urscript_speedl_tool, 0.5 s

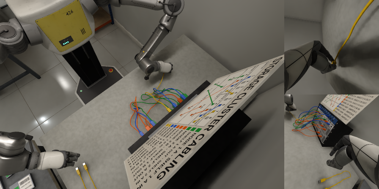R -325 748 -3, 25 97 4, 97 -25 -5, 8, tips 16 34 134, 17 68 135, 7 47 80, -11 43 71. L 166 903 582, 20 71 68, -96 1 27, 0, tips 16 -38 134, 19 -61 137, 7 -47 68, -11 -45 61. Base. Camera 941, -1 93 38, 100 1 0

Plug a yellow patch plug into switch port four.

speedl(in_tool([0.000, 0.000, 0.000, 0.00, 0.00, 0.00]), a=5) # right
rq_move(235) # right
set_thumb([0.000, 0.000, 0.000]) # right
set_index([0.000, 0.000, 0.000]) # right
set_middle([0.000, 0.000, 0.000]) # right
set_ring([0.000, 0.000, 0.000]) # right
speedl(in_tool([-0.019, 0.001, -0.025, 0.00, -0.01, 0.02]), a=5) # left
rq_move(255) # left
set_thumb([0.002, -0.006, -0.002]) # left
set_index([0.001, 0.007, -0.003]) # left
set_middle([0.000, 0.000, 0.000]) # left
set_ring([0.000, 0.000, 0.000]) # left
set_base([0.000, 0.000, 0.000])
